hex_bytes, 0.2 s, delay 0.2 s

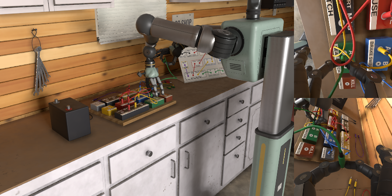R 94 421 1874, -73 59 -34, -66 -52 54, 5, tips 0 -13 128, 23 78 145, 0 10 130, -23 79 145. L 15 542 1651, 4 100 -5, -60 6 80, 5, tips 0 12 144, 23 -78 145, 0 -10 146, -23 -77 145. Base. Camera 658, -1 33 94, 100 2 0

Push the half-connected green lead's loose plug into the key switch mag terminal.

800800800800800800FFF8008008008008008008008008008008008007F380381E7E087D7F8FFF800800800800800800800800800800800800800800800
